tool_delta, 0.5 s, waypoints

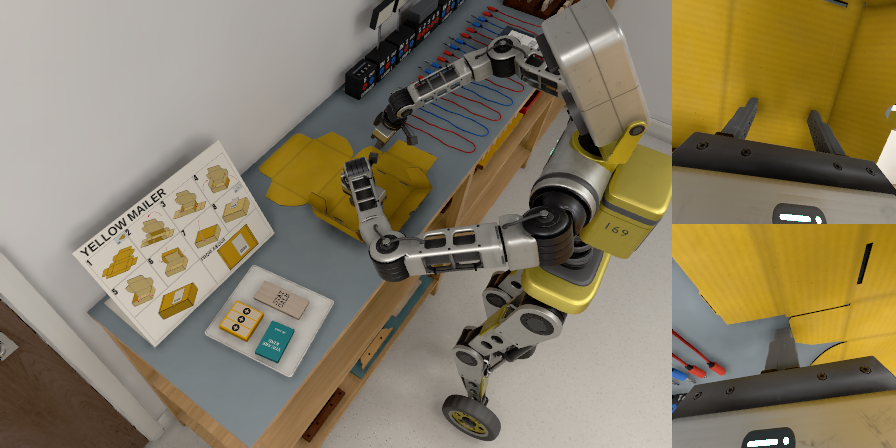R 132 1169 1173, -22 95 20, -59 3 -81, 0. L 88 1167 928, 17 96 24, 81 0 -59, 70. Base. Camera 1184, 0 80 60, 100 0 0

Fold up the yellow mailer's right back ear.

R495508488492500501500 L495503519500500501501 B500500500
